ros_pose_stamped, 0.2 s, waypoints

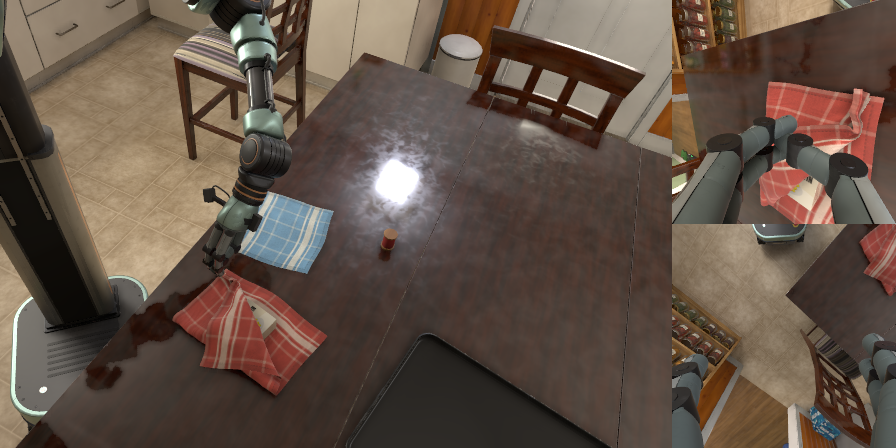R 623 11 1449, 0 0 -100, 0 100 0, 126, tips 0 -75 146, 12 74 147, -12 74 147. L 396 397 1013, 32 -49 -81, -51 63 -58, 0, tips 0 -1 143, 12 2 145, -12 2 145. Camera 989 332 1812, -59 30 -75, 34 93 11
right_pose: {position: {x: 0.6230, y: 0.0106, z: 1.4486}, orientation: {x: 0.000, y: -1.000, z: 0.001, w: 0.001}}
right_gripper: {position: 0.1261}
right_thumb: {thumb_x: 0.0000, thumb_y: -0.0749, thumb_z: 0.1456}
right_index: {index_x: 0.0115, index_y: 0.0736, index_z: 0.1467}
right_middle: {middle_x: -0.0115, middle_y: 0.0736, middle_z: 0.1467}
left_pose: {position: {x: 0.3958, y: 0.3973, z: 1.0131}, orientation: {x: -0.308, y: 0.901, z: -0.297, w: 0.075}}
left_gripper: {position: 0.0000}
left_thumb: {thumb_x: 0.0000, thumb_y: -0.0011, thumb_z: 0.1433}
left_index: {index_x: 0.0115, index_y: 0.0024, index_z: 0.1451}
left_middle: {middle_x: -0.0115, middle_y: 0.0018, middle_z: 0.1449}

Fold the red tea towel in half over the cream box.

right_pose: {position: {x: 0.6232, y: 0.0105, z: 1.4486}, orientation: {x: 0.000, y: -1.000, z: 0.001, w: 0.001}}
left_pose: {position: {x: 0.4231, y: 0.3703, z: 1.0402}, orientation: {x: -0.312, y: 0.911, z: -0.263, w: 0.065}}
left_thumb: {thumb_x: 0.0000, thumb_y: 0.0052, thumb_z: 0.1460}
left_index: {index_x: 0.0115, index_y: -0.0038, index_z: 0.1468}
left_middle: {middle_x: -0.0115, middle_y: -0.0036, middle_z: 0.1466}
